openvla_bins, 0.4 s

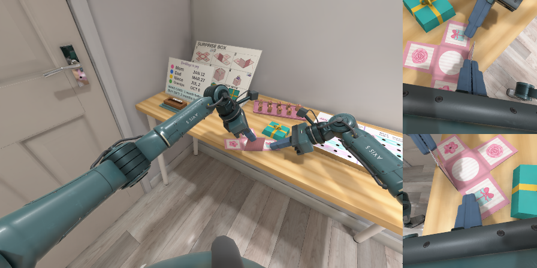R 273 45 620, -68 32 65, 39 -59 71, 0. L 179 11 584, 65 59 48, -3 65 -76, 0. Base. Camera 453, 0 -77 -64

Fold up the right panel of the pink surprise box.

128 128 128 128 128 128 1 99 115 137 126 165 142 0 128 128 128
